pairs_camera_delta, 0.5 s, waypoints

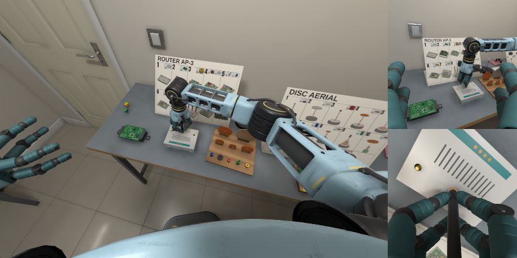R -61 -11 672, -1 57 82, -91 33 -24, 4, tips 18 -9 130, 19 11 131, -19 5 130, -19 -5 129. L -340 23 322, 59 -61 52, 80 44 -40, 112, tips 19 66 131, 19 -66 131, -19 -66 131, -19 66 131. Base. Camera 1456, 0 -58 -81

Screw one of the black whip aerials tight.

R: position x=+10 y=-2 z=+5 rotation rx=+0.7 ry=+18.3 rz=+25.4 grip=-4 thumb thumb_x=+1 thumb_y=+25 thumb_z=-15 index index_x=+0 index_y=-39 index_z=-30 middle middle_x=+0 middle_y=-34 middle_z=-28 ring ring_x=+0 ring_y=+34 ring_z=-28 | L: position x=+0 y=-1 z=+1 | base forward=+0 left=+0 turn_left=+0.0
